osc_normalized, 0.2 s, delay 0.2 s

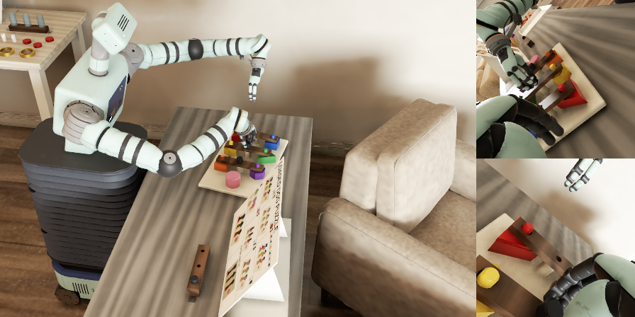R 607 53 76, 1 3 -100, 36 93 3, 15, tips 12 26 104, 18 54 105, 2 54 105. L 592 320 126, 0 0 -100, -1 100 0, 42, tips 12 -12 104, 18 -66 105, 3 -67 106. Base. Camera 814 -1521 1260, -12 78 -62, 99 16 1

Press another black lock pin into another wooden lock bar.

[-0.002, -0.001, 0.036, 0.000, 0.000, 0.000, 0.99, 0.000, 0.000, 0.000, 0.000, 0.000, 0.000, 0.000, 0.000, 0.000, 0.000, 0.000, 0.000, 0.000, 0.000, 0.000, -0.06, 0.000, 0.000, 0.000, 0.000, 0.000, 0.000, 0.000, 0.000, 0.000, 0.000, 0.000, 0.000]
